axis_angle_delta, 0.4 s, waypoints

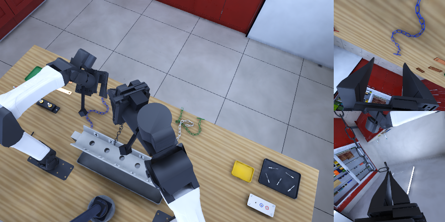R 256 16 1320, 48 88 -4, -84 47 27, 2. L 386 239 933, 40 -8 -91, -21 96 -18, 75. Camera 54 -198 1788, 42 14 -90, 42 -90 6

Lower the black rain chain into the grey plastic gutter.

right position: -4.5 -3.9 3.8; rotation: 0.92 0.38 0.09 11.2; gripper: 0.0
left position: 0.0 0.0 0.0; rotation: -0.01 0.68 -0.73 0.1
